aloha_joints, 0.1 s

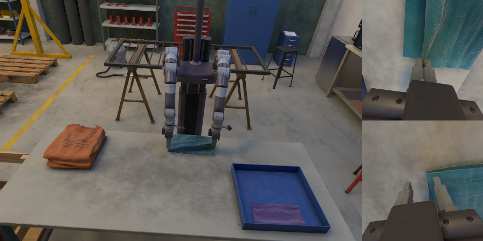R joints -4 74 15 57 -1 24 94, 593 -157 889, 17 1 -98, -98 0 -17, 42. L joints -5 79 6 59 0 38 -85, 559 142 888, -3 1 -100, -100 1 3, 5. Torso joints 879. Base. Camera 1794 -79 1952, -81 0 -58, -4 100 5
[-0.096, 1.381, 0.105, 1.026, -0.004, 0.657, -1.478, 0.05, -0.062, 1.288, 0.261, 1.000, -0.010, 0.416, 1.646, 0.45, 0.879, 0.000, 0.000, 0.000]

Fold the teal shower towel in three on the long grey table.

[-0.091, 1.327, 0.118, 1.073, 0.001, 0.648, -1.486, 0.00, -0.062, 1.288, 0.261, 1.000, -0.010, 0.416, 1.646, 0.45, 0.879, 0.000, 0.000, 0.000]
